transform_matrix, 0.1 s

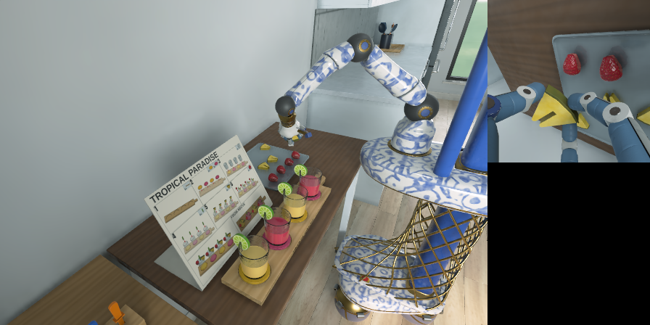R 501 178 131, 11 -55 -83, 63 68 -37, 33, tips 0 -37 146, 8 3 147, -24 15 148. Base. Camera 47 1195 691, 49 -70 -52, -83 -56 -4
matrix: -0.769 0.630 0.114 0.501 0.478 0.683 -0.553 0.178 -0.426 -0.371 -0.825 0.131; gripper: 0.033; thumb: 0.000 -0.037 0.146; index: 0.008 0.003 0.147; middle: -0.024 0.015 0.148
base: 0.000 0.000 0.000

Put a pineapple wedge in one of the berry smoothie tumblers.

matrix: -0.928 0.309 0.210 0.486 0.122 0.782 -0.611 0.187 -0.353 -0.542 -0.763 0.137; gripper: 0.018; thumb: 0.000 -0.033 0.146; index: 0.007 0.002 0.146; middle: -0.022 0.013 0.147
